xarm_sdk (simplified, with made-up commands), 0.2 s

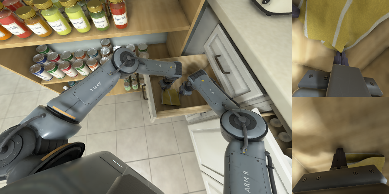R 627 -50 465, 7 9 -99, -88 -45 -10, 0. L 592 96 466, 6 9 -99, -80 60 1, 4. Base. Head 31 69. Camera 208 29 1183, 31 19 -93, 52 -85 0
right.set_servo_cartesian([626.6, -50.4, 465.0, -174.0, 2.4, -62.5])
right.set_gripper_position(0)
left.set_servo_cartesian([591.9, 95.9, 465.8, 179.6, 6.0, -127.0])
left.set_gripper_position(37)
base.move(0.0, 0.0, 0.0)
head.move(31.4, 68.8)

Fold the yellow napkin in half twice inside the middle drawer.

right.set_servo_cartesian([627.1, -45.4, 463.0, -174.0, 2.4, -62.5])
right.set_gripper_position(4)
left.set_servo_cartesian([590.1, 96.9, 462.8, 179.5, 6.0, -127.0])
left.set_gripper_position(64)
base.move(-0.1, 0.0, 0.0)
